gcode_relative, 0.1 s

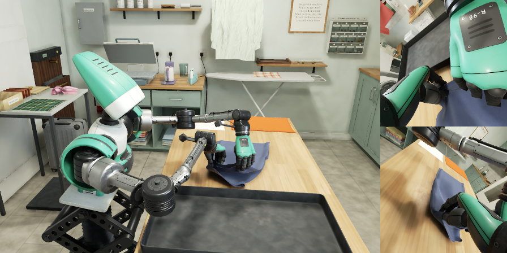R 477 70 228, 5 12 -99, 31 94 12, 0, tips 15 50 123, 22 62 126, 4 60 126, -13 54 122, -28 56 109. L 593 56 228, -3 17 -99, -17 97 17, 0, tips 16 -41 124, 23 -52 126, 5 -50 125, -12 -47 122, -28 -49 110. Base. Camera 482 -1138 879, -7 93 -37, 100 8 0

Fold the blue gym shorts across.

T1 G91 G1 X-0.2 Y0.9 Z-7.2 A-0.4 B0.6 C0.0 S0.0
T2 G91 G1 X-0.2 Y-0.2 Z-7.3 A-0.8 B0.1 C0.0 S0.3
